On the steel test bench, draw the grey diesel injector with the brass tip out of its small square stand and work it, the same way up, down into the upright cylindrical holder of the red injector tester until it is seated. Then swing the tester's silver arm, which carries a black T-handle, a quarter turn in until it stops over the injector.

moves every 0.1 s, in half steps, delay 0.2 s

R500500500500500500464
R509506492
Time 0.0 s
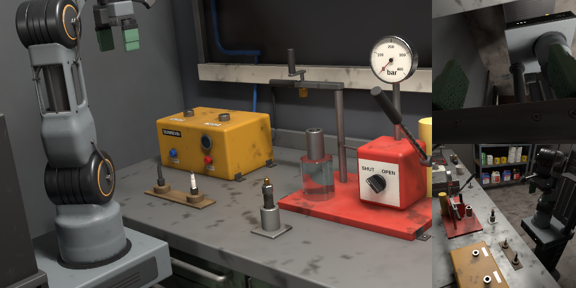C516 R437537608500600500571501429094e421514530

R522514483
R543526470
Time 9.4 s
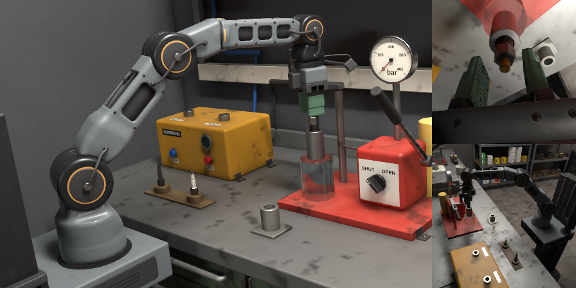C516 R549581591502600502518501402050e471537555

R450448525511534491500
R443464529509536492500
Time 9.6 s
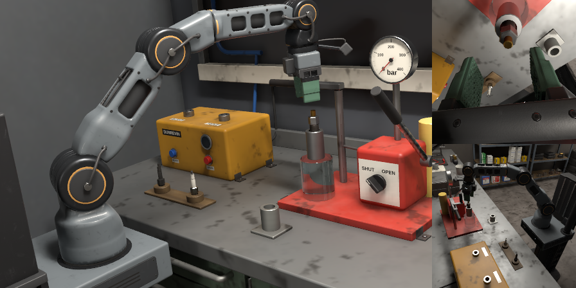C516 R546573593506600505507505400056e467533554

R441476533509534492500
R445480537511534491500
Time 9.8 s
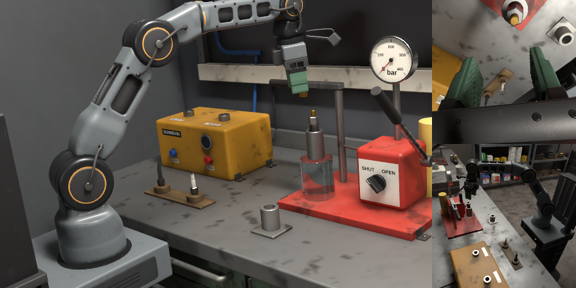C516 R540569596510599508495508400056e460528553

R450484543511534491500
R457486551511534491500
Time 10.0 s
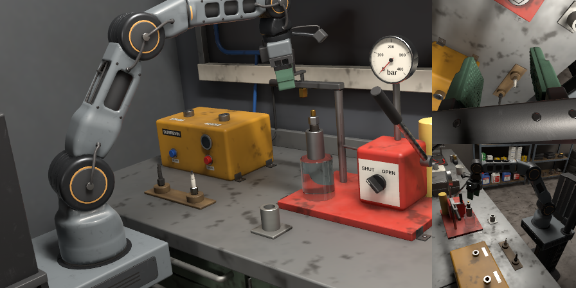C516 R534567599514599510483512402056e454524552

R466488559509534492500
R474492565509534492500
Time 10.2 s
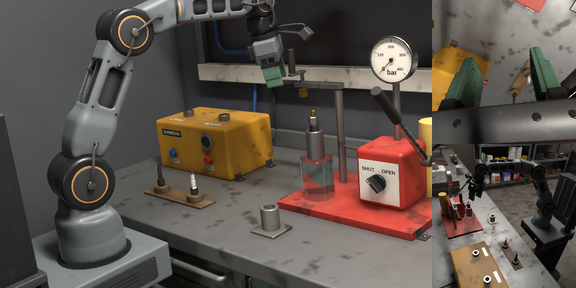C516 R529565604519598511471517406056e450522552

R485496571511534491500
R495500573511534491500
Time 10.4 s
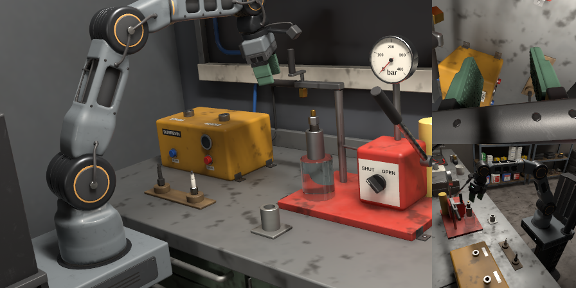C516 R526564611523597512460520411056e448522553

R504502578511534491500
R513506585511534491500
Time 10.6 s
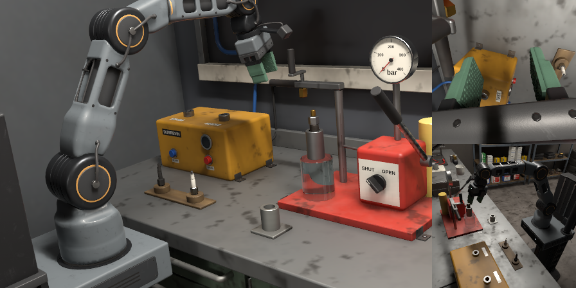C516 R525564619528595512450525417056e449523557

R522508589509530492500
R528510590508524493500
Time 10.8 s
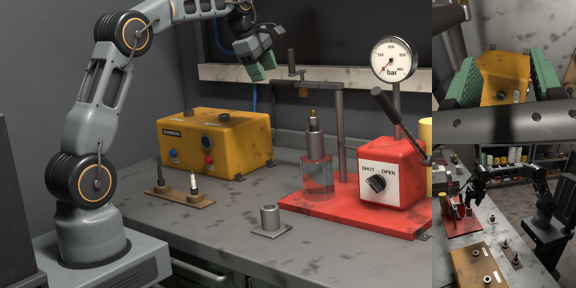C516 R526565627532594512441530425056e451527562

R527510574506516495500
R522510553
